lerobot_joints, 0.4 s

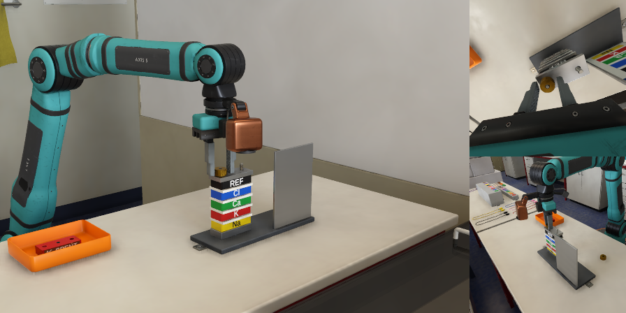R joints 9 15 75 0 90 25, 802 -122 169, 0 0 -100, 57 82 0, 36. Camera 1418 -1216 521, -45 85 -25, 88 47 0
{"j1.pos": 9.3, "j2.pos": 15.1, "j3.pos": 74.9, "j4.pos": 0.0, "j5.pos": 89.7, "j6.pos": 25.2, "grip.pos": 33}

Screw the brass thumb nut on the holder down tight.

{"j1.pos": 9.4, "j2.pos": 15.1, "j3.pos": 75.1, "j4.pos": 0.1, "j5.pos": 89.7, "j6.pos": -35.3, "grip.pos": 33}
